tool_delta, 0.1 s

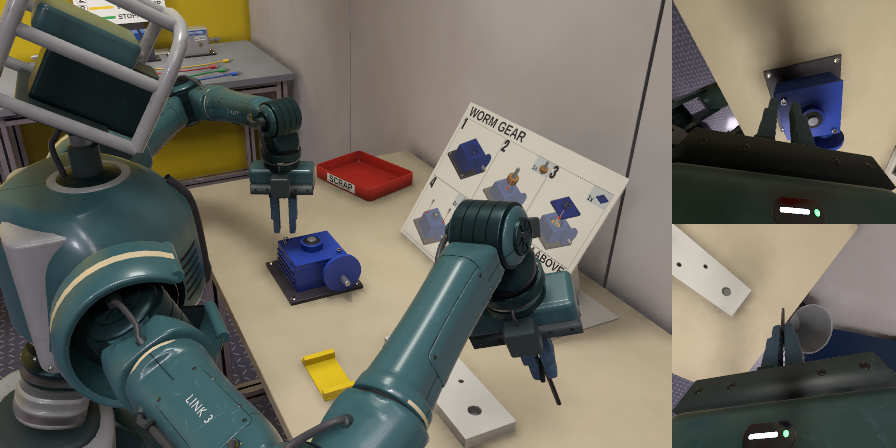R 222 482 572, 40 90 17, 90 -36 -24, 4. L -103 567 1074, -1 100 1, 100 1 -4, 17. Base. Camera 666, -1 47 88, 100 2 0

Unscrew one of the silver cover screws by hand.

R500500500500500500496 L500500489500500557500 B500500500
